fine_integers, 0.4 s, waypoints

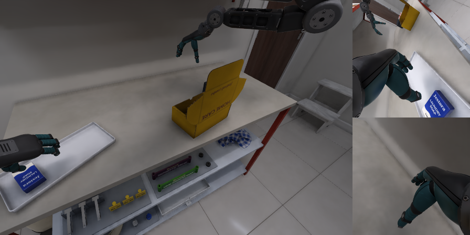R 256 -295 1055, 3 4 -100, 100 -9 2, 96, tips 15 -12 123, 21 106 124, 4 106 125, -13 107 122. L 376 413 957, 42 -21 -89, 34 94 -6, 66, tips 15 -6 124, 21 -87 126, 4 -87 126, -12 -87 122. Base. Camera -74 460 1359, 33 -67 -66, -88 -48 5
25594,-29526,105534,-23022,-21150,-755,9600,1494,-1202,12307,2111,10564,12424,394,10632,12533,-1255,10667,12163,37622,41306,95706,4469,26346,-1925,6568,1488,-643,12437,2139,-8727,12567,374,-8695,12554,-1241,-8696,12179,0,0,0

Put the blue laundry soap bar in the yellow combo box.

25593,-29539,105536,-23021,-21150,-752,9600,1492,-1200,12307,2112,10562,12425,393,10631,12533,-1256,10666,12164,41251,47473,94341,1885,26567,-1270,6637,1505,-581,12445,2136,-8744,12574,371,-8681,12554,-1238,-8715,12180,-7,-19,2
